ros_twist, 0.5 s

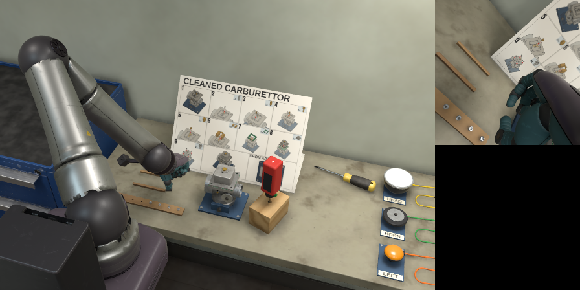R 468 30 90, 3 -10 -99, 99 17 1, 6, tips 18 31 106, 18 61 107, 6 44 74, -10 40 66, -21 39 59. Base. Camera -445 -399 1097, 72 23 -65, 30 -95 0

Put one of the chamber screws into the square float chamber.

twist: {linear: {x: -0.024, y: 0.071, z: -0.095}, angular: {x: -0.07, y: -0.04, z: 0.12}}
gripper: {position: 0.006}
thumb: {thumb_x: 0.000, thumb_y: 0.004, thumb_z: -0.002}
index: {index_x: -0.002, index_y: 0.000, index_z: 0.001}
middle: {middle_x: 0.000, middle_y: 0.000, middle_z: 0.000}
ring: {ring_x: 0.000, ring_y: 0.000, ring_z: 0.000}
little: {little_x: 0.000, little_y: 0.000, little_z: 0.000}
cmd_vel: {linear: {x: 0.000, y: 0.000}, angular: {z: 0.000}}
